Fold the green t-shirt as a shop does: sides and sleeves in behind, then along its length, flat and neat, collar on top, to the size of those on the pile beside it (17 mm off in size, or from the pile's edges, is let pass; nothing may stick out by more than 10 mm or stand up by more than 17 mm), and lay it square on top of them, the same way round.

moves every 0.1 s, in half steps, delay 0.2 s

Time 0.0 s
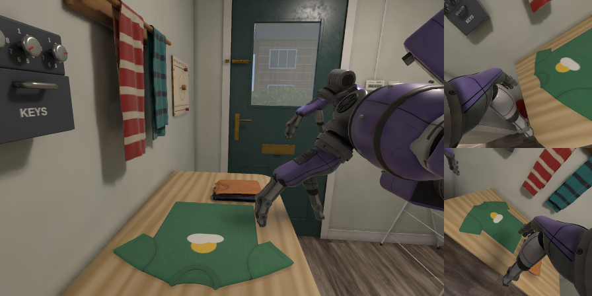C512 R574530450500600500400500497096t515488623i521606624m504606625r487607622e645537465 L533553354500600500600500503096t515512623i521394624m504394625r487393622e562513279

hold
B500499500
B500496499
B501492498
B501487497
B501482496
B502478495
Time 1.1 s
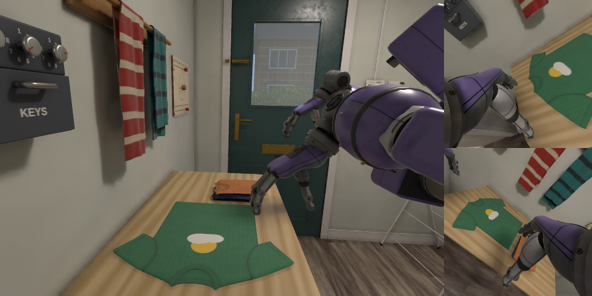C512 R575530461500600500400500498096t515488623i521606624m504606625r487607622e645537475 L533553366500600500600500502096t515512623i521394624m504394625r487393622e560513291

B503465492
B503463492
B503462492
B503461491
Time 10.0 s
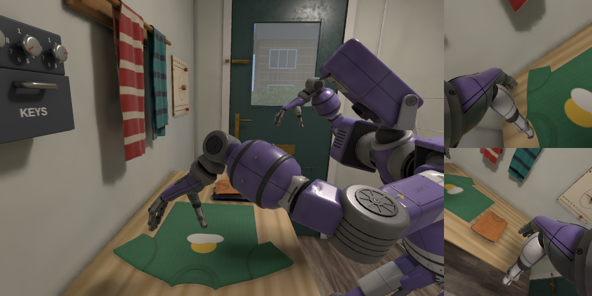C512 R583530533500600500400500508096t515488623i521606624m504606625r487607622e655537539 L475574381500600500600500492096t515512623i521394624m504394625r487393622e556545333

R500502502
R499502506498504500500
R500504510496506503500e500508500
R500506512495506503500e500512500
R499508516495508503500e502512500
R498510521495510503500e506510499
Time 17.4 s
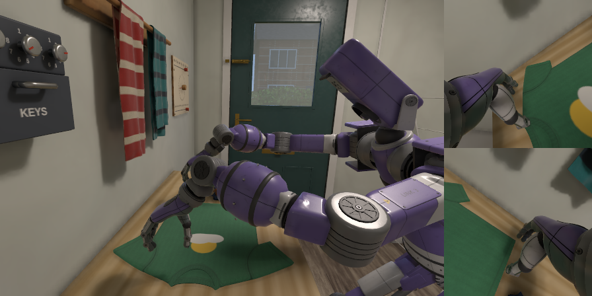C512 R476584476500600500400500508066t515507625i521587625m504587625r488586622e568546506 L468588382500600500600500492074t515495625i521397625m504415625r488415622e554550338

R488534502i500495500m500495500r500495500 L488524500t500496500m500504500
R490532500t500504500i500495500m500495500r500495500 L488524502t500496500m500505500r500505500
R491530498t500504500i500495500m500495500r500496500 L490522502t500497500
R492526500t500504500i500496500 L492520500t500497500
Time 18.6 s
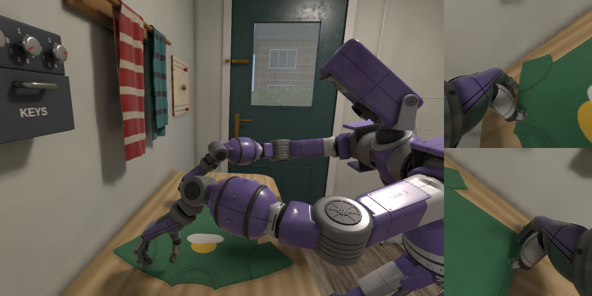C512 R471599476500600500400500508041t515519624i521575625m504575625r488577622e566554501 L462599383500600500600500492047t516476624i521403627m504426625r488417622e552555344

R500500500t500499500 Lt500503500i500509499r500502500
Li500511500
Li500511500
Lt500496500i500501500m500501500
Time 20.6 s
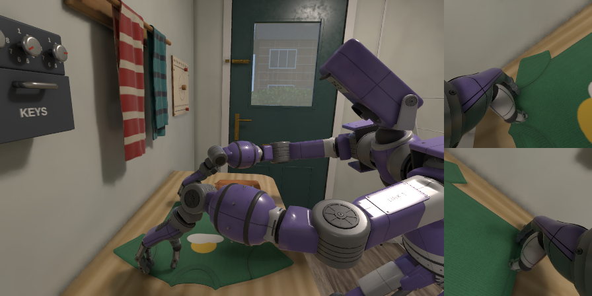C512 R471604477500600500400500508044t515517624i521576625m504576625r488577622e566556500 L462604383500600500600500492044t515482624i521424626m504424625r488423622e553557345

L500502500
R500502500500500502500 L500504500500500502500
R500506500 L500506500
R500508500500500502500e503498505 L500506498500500502500
R500506500 L500506500e501496496
R500504502 L500504500
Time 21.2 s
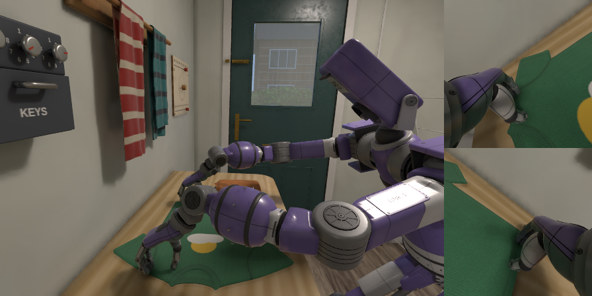C512 R471605477499600500400499508044t515517624i521576625m504576625r488577622e566556500 L462605383499600500600501492044t515483624i521424626m504424625r488423622e553557345

hold
R500504500
L500504500i501500500
hold
Rt500502500i500498500m500498500r500498500 Lt500498500i500502500m500502500r500502500
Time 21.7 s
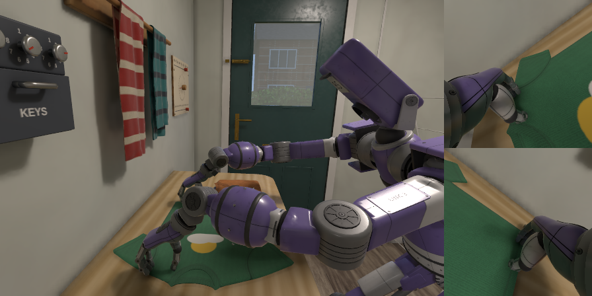C512 R471605477499600500400499508044t515517624i521576625m504576625r488577622e566556500 L462605383499600500600501492044t515483624i521424626m504424625r488423622e553557345

R502504500t500507500i500496500r500494500 L502504500t500494499i500504499m500501500r500506500
Rt501515498i500492499m500496499 Lt501486498i500508499m500503500
R504504501t502525494i500487497m500493498r500495500 L504504499t501477495i499513498m500506499r500505500
R504504501t502527491i500485496m500491498r500496500 L504504499t502474493i499515497m500509498r500503500
R504502499t501517495i500489498m500492499r500495500 L506502499t502480494i499513497m500509498r500505500
R504500499t500505499r500495500 Lt501492498m500506499r500506500
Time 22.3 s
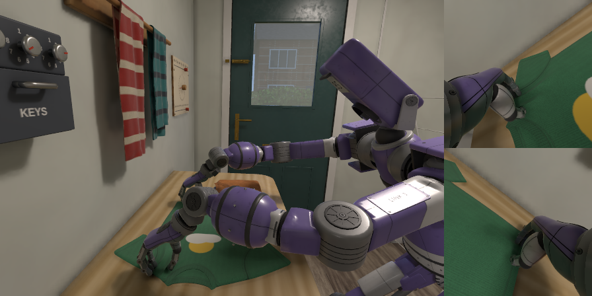C512 R471606477499600500400499508023t516532622i521568624m504571624r488571622e567556501 L463606383499600500600501492025t516470622i521432625m504427625r488429622e553557344

R504500499t499498502i500497500r500494500 L504500499t499502502i500503500m500503501r500506500
R504502501t499495503i500498501m500498501r500495500 L504500501t499505502i501501500r500505500
R506502501t499493503i500500501m500499501r500496500 L504500501t499507503i501500501r500504500
Rm500499501r500497500 L504502499t499507503r500504500
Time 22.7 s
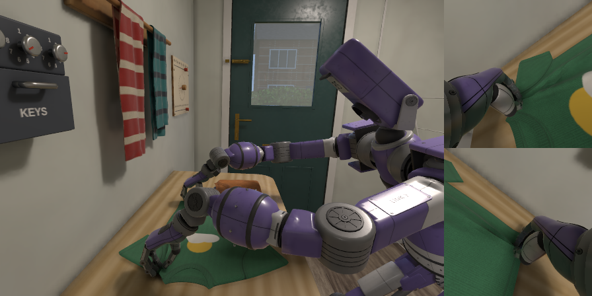C512 R472606476499600500400499508003t517545619i521560623m504564623r488565622e567556502 L464606383499600500600501492002t517455619i520441623m504436623r488436622e554557343

R504502499t499496502m500499501r500497500 L504502499i500499501
R504502499t500498501 L504502499t500501501i500501500m500501500
R506502499t500504499i500497499m500497499 L506502499t500495499i500504499m500503500r500501500
R506502499t501509497i500494499m500496499r500499500 L506502499t501492498i500506499m500503500r500501500
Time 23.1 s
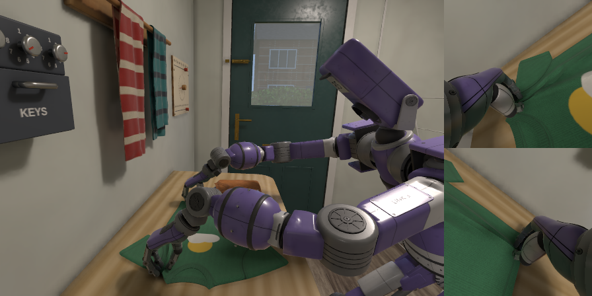C512 R473606476499600500400499508008t516538622i521560624m504563624r488560622e568556503 L464606383499600500600501492009t516463622i521440624m504437624r488441622e554558342

R504502499t502515494i500491497m500495498 L504502499t501485494i499510497m500505499r500502500
R504502501t502516493i499490496m500495498r500499500 L504502499t502483493i499511496m500506498r500502500
R504502499t502516493i499489496m500495499r500498500 L504502499t502483492i499512495m500507498r500502500
R504502499t502516493i499488496m500495499 L504502499t502483492r500502500
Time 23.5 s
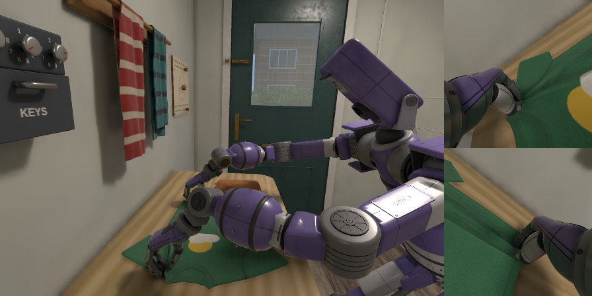C512 R474606476499600500400499508000t516543621i521557624m504559624r488558622e568557504 L465606383499600500600501492002t516458621i521443624m504440624r488442622e554558341

R504502499t502517492i500487495m500495498 L504502501t502481491i499514495m500506498r500502500
R504502501t502518492i500486495m500494498r500498500 L504502501m500506498
Ri500485495 Lt502481491i500515494r500502500
Rm500493498r500498500 L502504500t502483492m500506498
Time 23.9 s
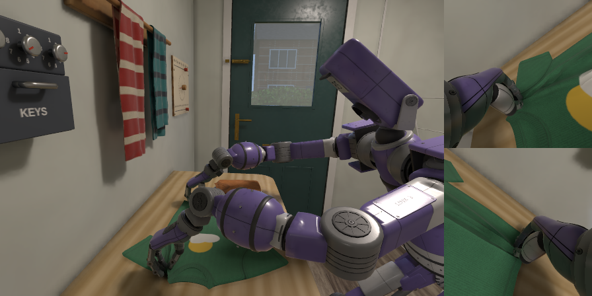C512 R475606476499600500400499508000t516544621i520558624m504558624r488556622e569557505 L466606383499600500600501492000t516456621i520443624m504442624r488445622e555558340

Rt502519491r500498500 L500504500500500500500t502483492i500516494r500502500
Ri498484494m501492498 L500504500t502482491m501506497
Rt502520490m501493497r500498500 Lt501481491i498517493m501506497
Rm501493497
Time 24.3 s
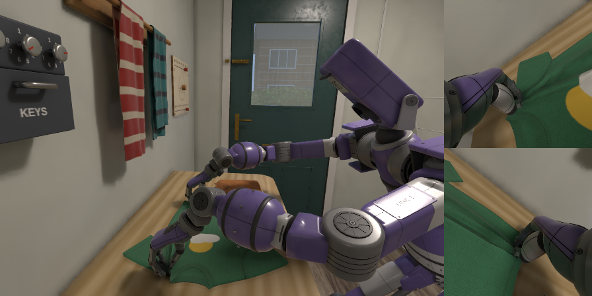C512 R475605476499600500400499508000t517544621i522557625m504557624r488554622e569557505 L467605383498600500600502492000t517455621i522442625m504444624r488447622e555558340

R500504500500500500500t502520490i499483493m500493497r500498500
L500504500m500507497r500501500
Li499518493
Rt502521490
Lt502480491
Lt502480490
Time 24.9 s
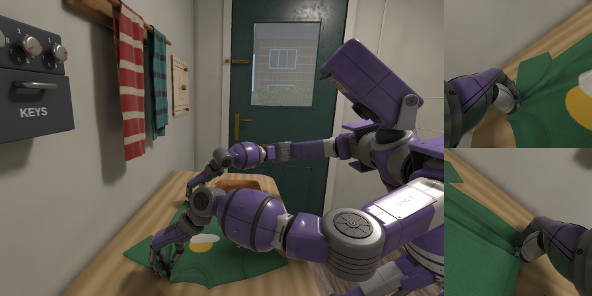C512 R475605476498600500400498508000t516545621i519557625m504555624r488551622e569557505 L467605383498600500600502492000t516455621i520443625m504444624r488448622e555558339

Ri500482493m501493497
Li499518492r500501500
R500502500 L500504500
R502500502r500499500 L502502500
R504498501t502521489 L504498497t504479490
R506494501 L507494496
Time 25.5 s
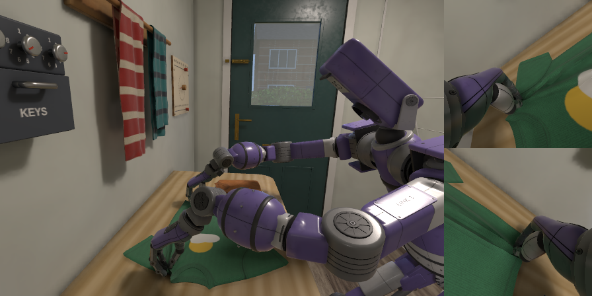C512 R475605476498600500400498508000t516545622i519557626m504555625r488551622e569557505 L467605383498600500600502492000t514455621i518443625m504445624r488449622e555558339

R508488500 L510488498
R512482500i501482492 L512484500i502519493m500504499
R514478499 L514480499
R516476499 L516476499r500501500
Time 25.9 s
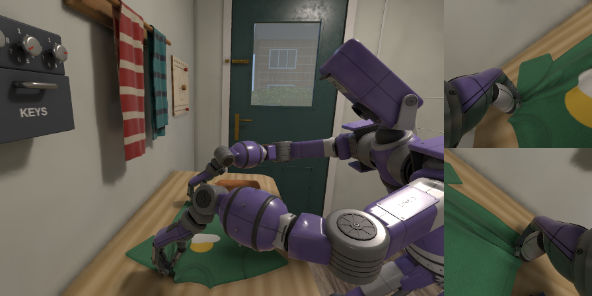C512 R477604476499600500400499508000t516545622i519557626m504554624r488550622e570556507 L469604383499600500600502492000t514454622i517442625m504448622r488449622e556558338

R518474498t502518491 L518472498i502518492m501504498
R520472498 L520470500500500500500
R522470497 L522470497i503519492
R524468499 L524468497t504482491
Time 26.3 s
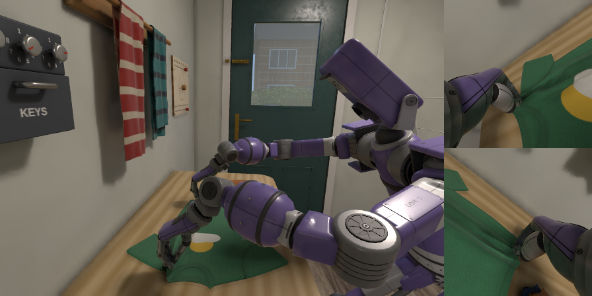C512 R481598476498600500400498508000t517548621i521555625m504554624r488550622e572555510 L472598382498600500600502492000t514451620i516444625m504448623r488450622e557556334

R526466499 L526466499r500499500
R530462498m501493497 L530462498
R532462497 L532462497t503486493i504516494m500503499e508478478
R532460497e515478521 L532462497t502494496i504511496m499501500
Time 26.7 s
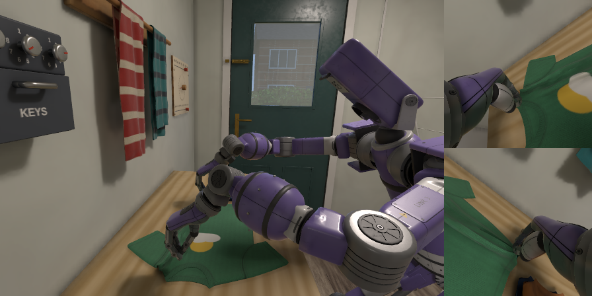C512 R486591475498600500400498508000t517548621i521555625m504554624r488550622e574553514 L477591382498600500600502492000t515451621i516444626m505448623r488450622e559554330

R534460497 L532460497t501503500i502506498m499498501
R536460499 L534458497t499508502i500502500m499497502
R536460497 L536458497
R536460499t501519490 L538462498m500499501
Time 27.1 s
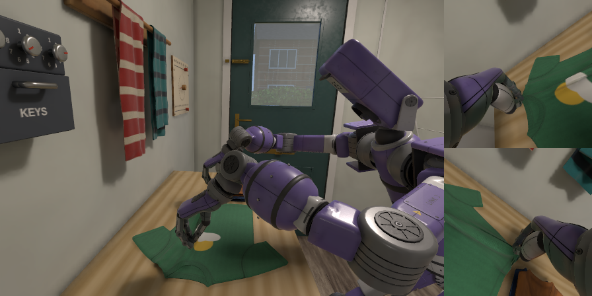C512 R493583475498600500400498508000t517548621i521555625m505554625r488550622e577549518 L484583381498600500600502492000t516454621i521445626m504448624r488449622e561551326

R538460496 L538460496t500504502i500503500m500504500
R538460498 L538460496t500502501
R538460496 L538460496t500501501
R536462497 L538464498t500499501
